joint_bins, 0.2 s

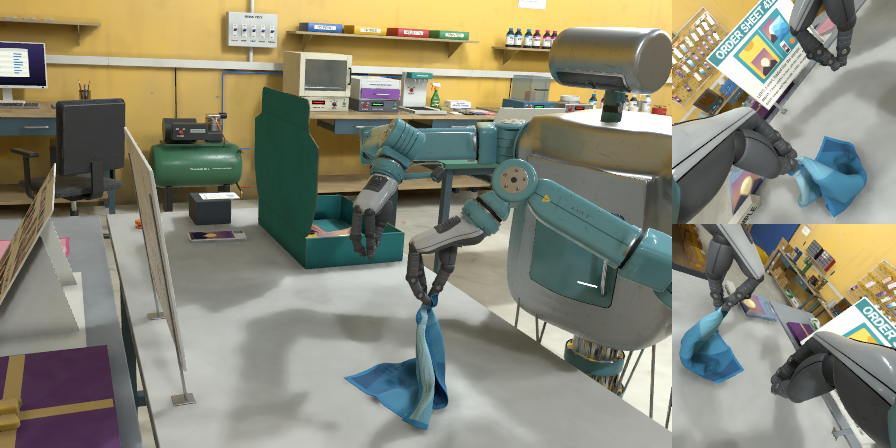R joints 92 41 -75 107 58 -72 48, 566 -127 200, 7 3 -100, 94 34 8, 0, tips 14 38 125, 21 47 124, 4 47 125. L joints 78 24 -60 96 50 -77 32, 582 45 181, 6 -4 -100, -86 50 -7, 0, tips 16 -36 125, 22 -49 125, 4 -47 126. Torso joints 278. Base. Camera 1287 770 568, -56 -78 -27, -82 57 5

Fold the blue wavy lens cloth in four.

124 131 127 139 126 124 136 0 128 129 128 128 128 128 128 128 128 123 132 126 142 125 123 136 0 128 128 128 128 128 128 128 128 128 128 128 128 128
